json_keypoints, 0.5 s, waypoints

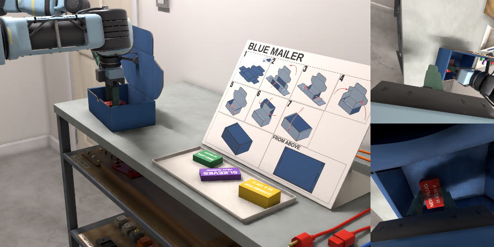R 491 53 36, 0 0 -100, -6 -100 0, 41. L 520 227 133, 14 -50 -86, -4 -87 50, 0. Base. Camera -30 -1264 486, 48 81 -35, 86 -51 0
{"right": {"points": [490.7, 53.1, 156.2, 492.9, 83.1, 36.1, 489.1, 21.9, 36.3]}, "left": {"points": [503.7, 286.7, 236.1, 519.6, 218.3, 138.3, 520.5, 235.7, 128.3]}, "base": [0.0, 0.0, 0.000]}

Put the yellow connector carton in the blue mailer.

{"right": {"points": [491.7, 53.1, 148.7, 494.4, 91.2, 28.5, 489.7, 14.0, 28.8]}, "left": {"points": [503.5, 287.0, 236.2, 519.4, 218.4, 138.5, 520.3, 236.0, 128.4]}, "base": [0.0, 0.1, 0.000]}
